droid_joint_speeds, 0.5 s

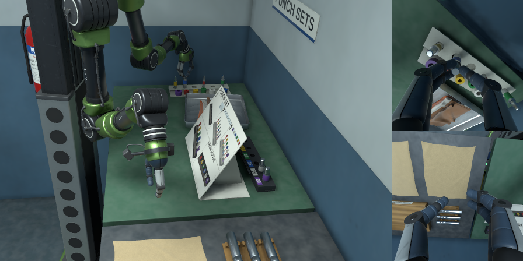R joints 44 -7 138 -16 -94 -162, 307 -477 1098, 0 0 -100, -37 93 0, 34, tips 0 -26 146, 12 25 147, -12 25 147. L joints 73 13 83 20 -60 148, 266 714 911, 0 0 -100, 71 71 0, 5, tips 0 11 145, 12 -10 146, -12 -12 147. Torso joints 759. Base. Camera 453 -1310 1798, -5 85 -52, 100 8 4

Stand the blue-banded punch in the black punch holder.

[0.00, 0.00, 0.00, 0.00, 0.00, 0.00, 0.73, 0.000, 0.000, 0.000, 0.000, 0.000, 0.000, 0.000, 0.000, 0.000, 0.00, 0.00, 0.12, -0.02, -0.11, 0.04, 1.00, 0.000, -0.008, -0.005, 0.000, 0.007, -0.004, 0.000, 0.009, -0.003, 0.000, 0.000, 0.000, 0.000]
